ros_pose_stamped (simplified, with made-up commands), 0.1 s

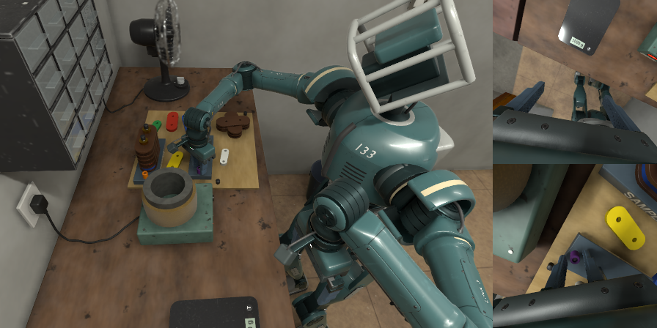R 448 -265 956, 1 -1 -100, 49 -87 2, 30. L 329 248 1178, 0 -1 -100, 0 -100 1, 110. Base. Camera 562 462 1747, -25 -64 -72, -95 30 6
right_pose: {position: {x: 0.4479, y: -0.2646, z: 0.9563}, orientation: {x: 0.967, y: 0.255, z: 0.001, w: 0.008}}
right_gripper: {position: 0.0304}
left_pose: {position: {x: 0.3291, y: 0.2483, z: 1.1785}, orientation: {x: 1.000, y: 0.001, z: 0.000, w: 0.003}}
left_gripper: {position: 0.1100}
base: {forward: 0.0000, left: 0.0000, turn_left: 0.000}

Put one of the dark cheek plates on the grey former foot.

right_pose: {position: {x: 0.4476, y: -0.2645, z: 0.9801}, orientation: {x: 0.969, y: 0.247, z: 0.007, w: 0.005}}
left_pose: {position: {x: 0.3290, y: 0.2484, z: 1.1784}, orientation: {x: 1.000, y: 0.001, z: 0.000, w: 0.003}}
base: {forward: 0.0001, left: 0.0000, turn_left: 0.000}
